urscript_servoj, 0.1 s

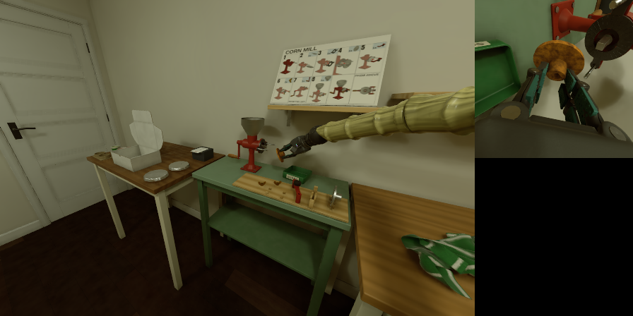R joints 137 25 25 79 -4 -21 50, 1017 -202 989, 67 43 -61, 52 33 79, 31. Torso joints 396. Camera 143 7 1284, 93 7 -36, 8 -100 0
servoj([2.3932, 0.4304, 0.4359, 1.3782, -0.0773, -0.3684, 0.8801])
rq_move(183)
set_torso([0.396])

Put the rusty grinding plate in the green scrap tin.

servoj([2.4331, 0.3442, 0.3304, 1.3663, -0.1888, -0.4214, 0.8819])
rq_move(255)
